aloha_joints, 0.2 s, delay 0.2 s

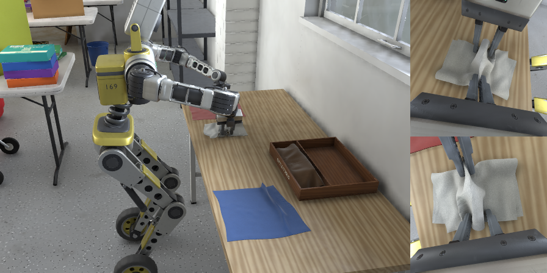R joints 82 26 -106 97 -93 53 -19, 418 -7 18, 0 34 -94, 100 0 0, 33. L joints 63 49 -82 103 97 -52 -47, 418 87 44, 0 -61 -79, -100 0 0, 5. Torso joints 320. Base. Camera 54 -1626 866, 14 87 -47, 99 -16 0
[1.091, 0.854, -1.434, 1.794, 1.689, -0.914, -0.823, 0.05, 1.424, 0.447, -1.847, 1.688, -1.632, 0.922, -0.334, 0.30, 0.320, 0.000, 0.000, 0.000]

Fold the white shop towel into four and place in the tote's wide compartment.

[1.091, 0.854, -1.434, 1.794, 1.689, -0.914, -0.823, 0.06, 1.424, 0.447, -1.847, 1.687, -1.631, 0.922, -0.334, 0.24, 0.320, 0.000, 0.000, 0.000]
